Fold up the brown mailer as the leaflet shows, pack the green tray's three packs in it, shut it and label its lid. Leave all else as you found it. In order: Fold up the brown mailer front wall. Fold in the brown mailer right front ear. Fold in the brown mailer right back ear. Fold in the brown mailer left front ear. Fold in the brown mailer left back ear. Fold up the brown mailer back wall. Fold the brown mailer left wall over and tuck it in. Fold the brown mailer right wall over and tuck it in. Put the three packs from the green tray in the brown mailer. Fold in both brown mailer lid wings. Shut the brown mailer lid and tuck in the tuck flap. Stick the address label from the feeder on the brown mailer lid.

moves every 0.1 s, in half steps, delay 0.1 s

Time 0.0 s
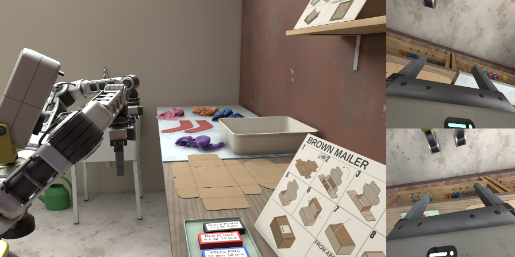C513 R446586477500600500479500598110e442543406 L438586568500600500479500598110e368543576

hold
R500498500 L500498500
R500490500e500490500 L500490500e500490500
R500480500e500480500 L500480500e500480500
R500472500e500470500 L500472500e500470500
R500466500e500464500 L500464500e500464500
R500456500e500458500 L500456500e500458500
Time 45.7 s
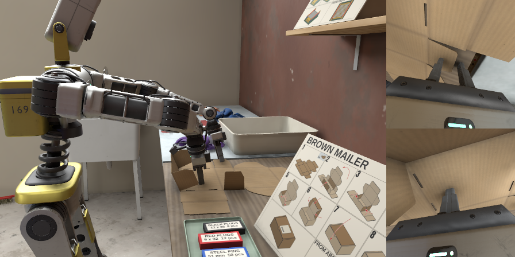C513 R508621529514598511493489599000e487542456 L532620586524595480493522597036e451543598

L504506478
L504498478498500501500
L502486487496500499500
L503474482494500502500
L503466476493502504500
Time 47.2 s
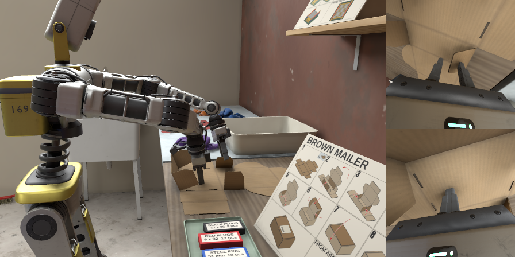C513 R508621529514598511493489599000e487542456 L534610559524592469493534594036e454539594

L503536476
L503530489
L503520495
L502508499
L501486510
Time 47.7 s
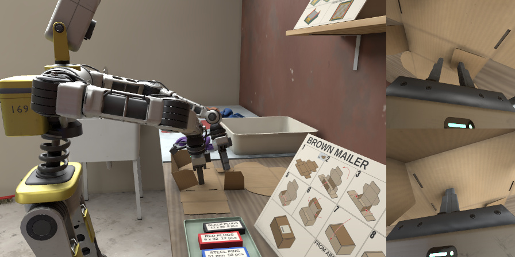C513 R508621529514598512493489599000e487542456 L535617554524592468493534594036e456543589

L501466523
L500456542e488468531
L498462551504500501497
L501478552517500501500
L506492546530500503495
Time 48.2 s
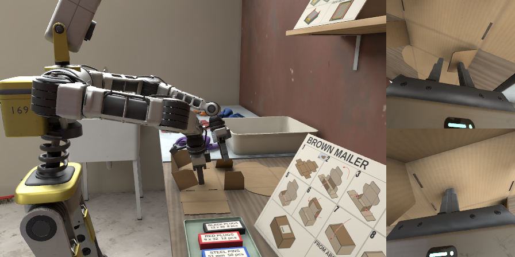C513 R508621529514598511493489599000e487542456 L534609561524592469493533594035e454538595

L509498543539500503500
L510500541537500504482
L506502525521500502500
L503506510509500502488
hold
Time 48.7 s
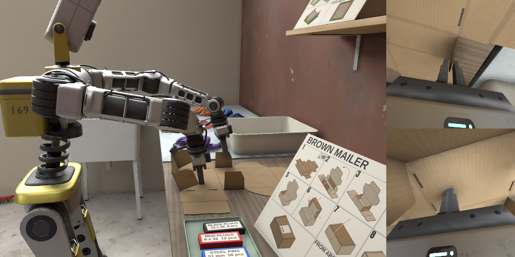C513 R508621529514598512493489599000e487542456 L535607571522598496492506600012e457533591

L502508501
L502510501
L502512499
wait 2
L500510500499500496505
L496508501500500492500
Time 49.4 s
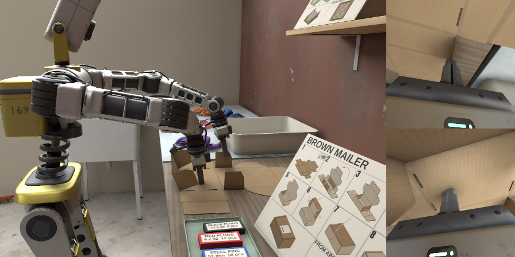C513 R508621529514598512493489599000e487542456 L535608572522598497492505600002e457533591

L486500502499502482500
L473492500499502477500e461468560
L461490497501502481500
L456490492503504489500
L451494490503504497500
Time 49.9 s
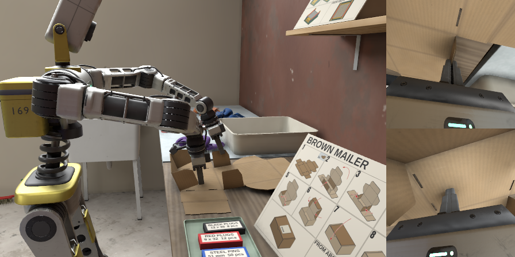C513 R508621529513598512492489599000e487542456 L531606572538593498493505600003e450527602

L448498486502504506505
L446506487502502514500
L448514486501502518500
L450524488500502521500e500496500
L453530489500500521500
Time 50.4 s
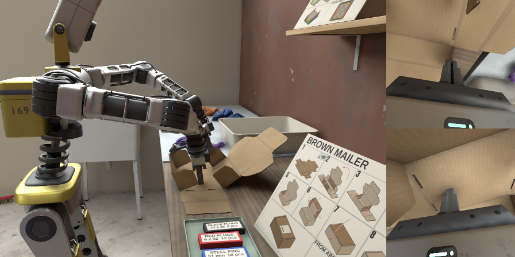C513 R508621529513598512492489599000e487542456 L520604571537593502492501600003e445523607

L457536490499500519500
L462540491497502518500
L469542493496502514500
L474542491497500511500
L481540491497500509500
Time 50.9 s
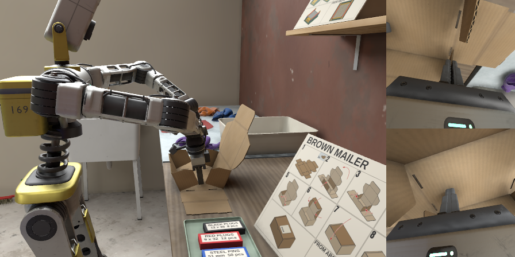C513 R508621529514598512492489599000e487542456 L510609570526596503490500600003e445524607

L488538493497502509500
L494530493
R503516497 L498524494
R503500497 L501520496
R503478497498496501500
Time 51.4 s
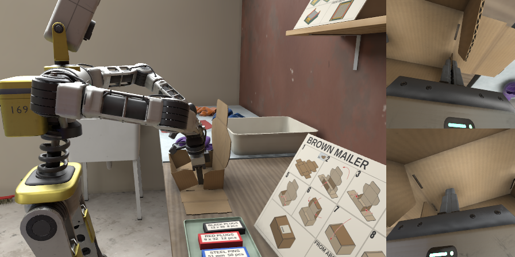C513 R508621529514598512493489599000e487542456 L507614569522598502489500599003e445526607

R499448496496476499500
R492426494493452498500
R489420493491442497500
R491426490489440497500
R490438488489440499500
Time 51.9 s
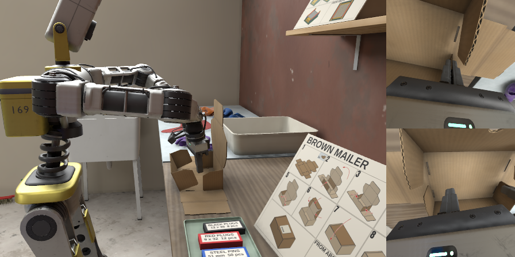C513 R506607527512599510464495593000e489534453 L507615569522598502490500600003e446526607

R491452484489442499510e503464489
R492468480489442497508e501470489
R491480476489440497507e501482483
R489490472489440497500e501490481
R491496471489440497512e500490479
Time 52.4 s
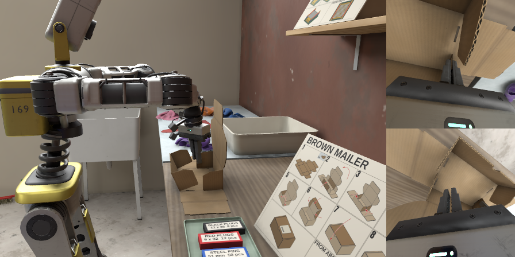C513 R504595522510599506420504560016e489525449 L507615569522598502490500600003e446526607

R493500469489440499500e499488477
R493500469489440499525e499492477
R493502469489442497500e499496477
R494502473491446497500e499494484
R497502482493466498500
